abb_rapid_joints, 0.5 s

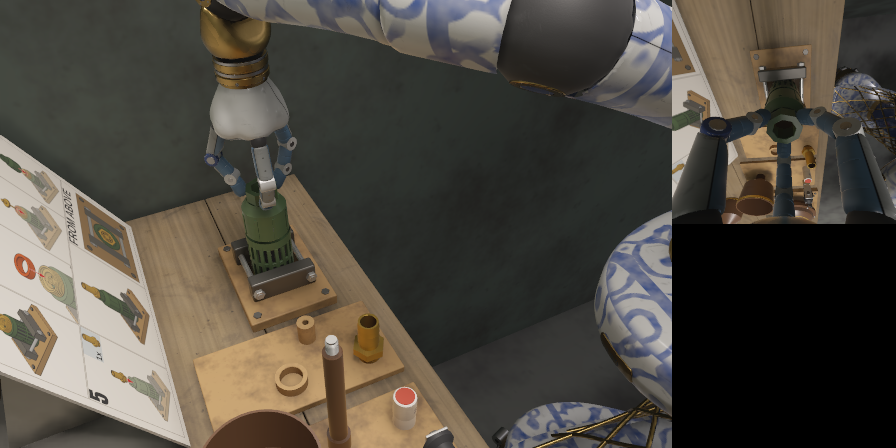R joints -9 62 -71 69 57 84 150, 584 -226 159, 0 0 -100, -92 39 0, 34, tips 0 -25 146, 22 12 146, -22 13 146. Torso joints 475. Base. Camera 593 382 580, -13 -77 -63, -98 20 -5
MoveAbsJ [-9.2,62.0,-70.7,68.8,56.7,84.1,149.8], vmax, fine, tool0;
g_MoveTo 34.4;
Set_thumb [0.0,-25.4,146.2];
Set_index [21.7,12.1,146.4];
Set_middle [-21.9,12.7,146.0];
Set_torso [475.1];
Set_base [0.0,0.0,0.0];

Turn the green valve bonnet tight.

MoveAbsJ [-10.9,68.2,-81.2,68.8,66.5,90.0,172.5], vmax, fine, tool0;
g_MoveTo 19.5;
Set_thumb [0.0,-12.9,141.3];
Set_index [3.9,3.0,138.4];
Set_middle [-6.9,4.0,139.1];
Set_base [0.1,0.0,0.0];
